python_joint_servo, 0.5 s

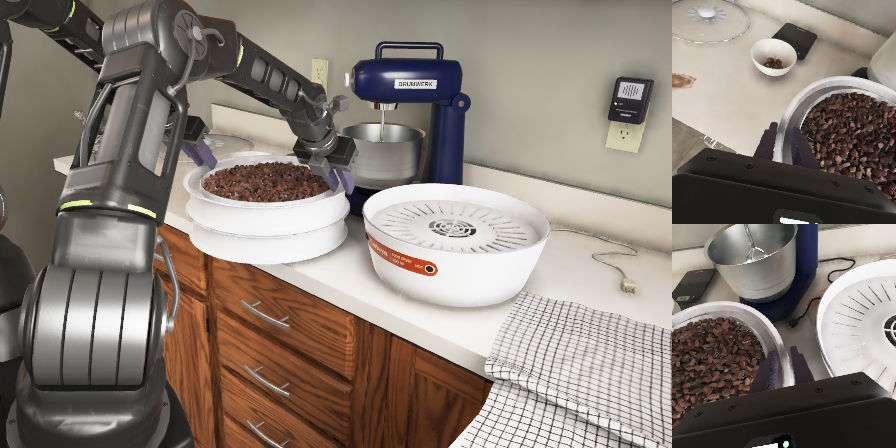R joints -55 54 -46 81 23 25 -7, 707 55 142, 62 17 -76, 26 -97 0, 24. L joints -36 19 -59 109 6 13 -11, 614 394 141, 63 17 -76, 26 -97 0, 24. Torso joints 595. Camera -118 -630 508, 70 59 -39, 65 -76 3
right.servo_j([-0.966, 0.934, -0.810, 1.409, 0.407, 0.443, -0.117])
right.gripper.move(0.024)
left.servo_j([-0.629, 0.327, -1.024, 1.907, 0.100, 0.232, -0.200])
left.gripper.move(0.024)
torso.move(0.595)

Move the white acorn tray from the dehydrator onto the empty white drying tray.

right.servo_j([-1.094, 0.810, -0.905, 1.464, 0.339, 0.543, -0.071])
right.gripper.move(0.060)
left.servo_j([-1.187, 0.217, -1.515, 1.926, -0.143, 0.385, 0.010])
left.gripper.move(0.060)
